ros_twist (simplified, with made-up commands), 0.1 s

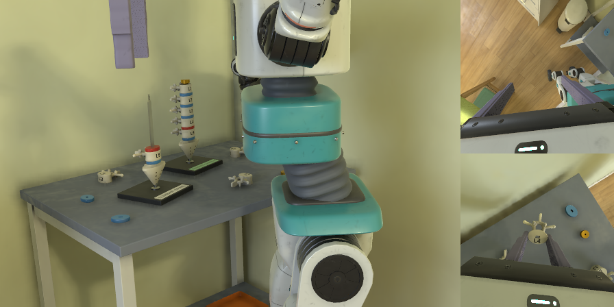R 38 -650 830, -31 -1 -95, 0 100 -1, 48. L 293 369 1212, 0 0 -100, 0 -100 0, 128. Base. Camera 154 1223 1287, 1 -97 -26, -100 0 -4

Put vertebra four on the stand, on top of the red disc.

right_twist: {linear: {x: 0.150, y: 0.131, z: 0.191}, angular: {x: 0.00, y: 0.00, z: 1.32}}
right_gripper: {position: 0.039}
left_twist: {linear: {x: 0.000, y: 0.000, z: 0.000}, angular: {x: 0.00, y: 0.00, z: 0.00}}
left_gripper: {position: 0.128}
cmd_vel: {linear: {x: 0.000, y: 0.000}, angular: {z: 0.00}}
